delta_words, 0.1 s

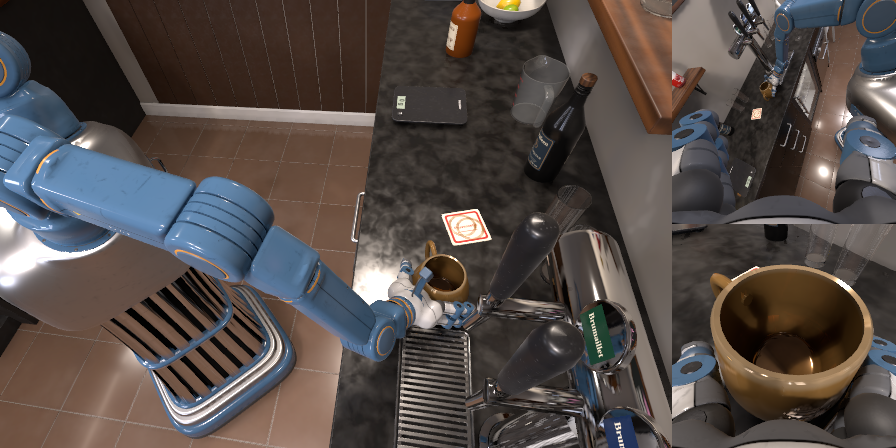R 153 726 345, 64 50 58, 67 0 -74, 115, tips 0 -78 112, 15 75 114, -16 76 114. L -316 211 786, 41 54 -73, -90 38 -22, 115, tips 0 72 116, 15 -71 117, -15 -71 117. Camera 1715, -5 81 58, 100 6 0

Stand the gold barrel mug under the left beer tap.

R right 4 away 1t500500500i500501500m500500500 L right 0
